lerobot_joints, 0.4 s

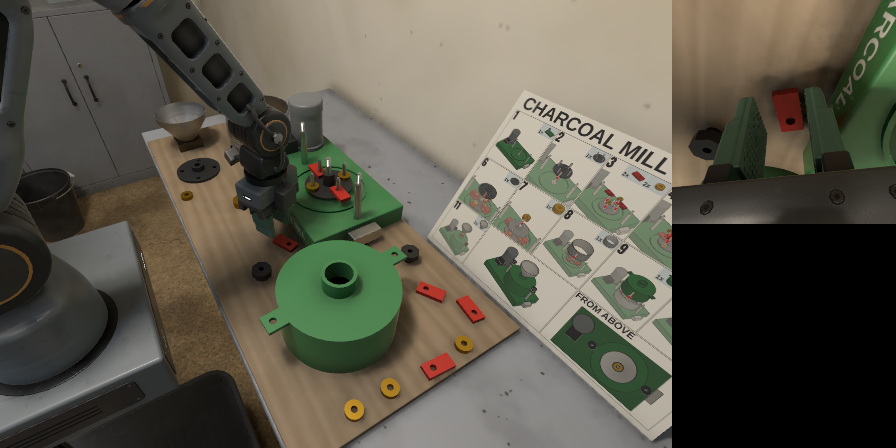R joints -13 22 127 0 31 78, 404 81 58, 0 0 -100, 90 43 0, 32. Torso joints 474. Base. Camera 243 -420 521, 37 64 -67, 87 -50 1
{"j1.pos": -13.2, "j2.pos": 21.6, "j3.pos": 127.4, "j4.pos": 0.1, "j5.pos": 30.8, "j6.pos": 77.6, "grip.pos": 34, "t1.pos": 473.8, "forward.pos": 0.0, "left.pos": 0.0, "turn_left.pos": 0.0}

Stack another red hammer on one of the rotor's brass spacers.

{"j1.pos": -13.3, "j2.pos": 23.9, "j3.pos": 127.3, "j4.pos": 0.1, "j5.pos": 28.6, "j6.pos": 77.9, "grip.pos": 34, "t1.pos": 473.7, "forward.pos": 0.1, "left.pos": 0.0, "turn_left.pos": 0.0}
